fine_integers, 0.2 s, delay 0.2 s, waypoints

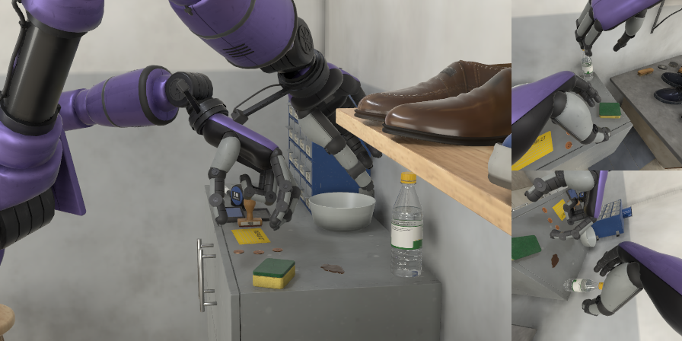R 682 -657 1039, 38 -44 -81, 79 61 4, 99, tips 26 20 218, 37 145 219, 7 145 219, -22 146 213, -48 150 191. L 624 -425 925, -44 -28 -85, -61 79 6, 87, tips 26 -25 218, 41 -138 219, 11 -138 219, -17 -70 115, -37 -69 104. Camera -622 -1435 1350, 77 61 -20, 62 -78 -1
68244,-65726,103858,11458,22798,-3188,9859,2633,2001,21758,3657,14473,21943,713,14487,21932,-2174,14638,21277,-4809,15028,19137,62434,-42536,92500,8612,-24498,1685,8722,2633,-2453,21773,4128,-13783,21943,1074,-13808,21925,-1747,-7043,11530,-3739,-6865,10408

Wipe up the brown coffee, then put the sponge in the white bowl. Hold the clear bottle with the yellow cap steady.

71375,-65032,102800,9668,22456,-3286,10014,2637,1874,21758,3654,14457,21944,711,14418,21928,-2179,14559,21274,-4804,14999,19143,62286,-47139,91336,6877,-24191,2619,8758,2629,-2499,21774,4123,-13888,21943,1076,-13902,21923,-1771,-7001,11581,-3686,-6860,10391
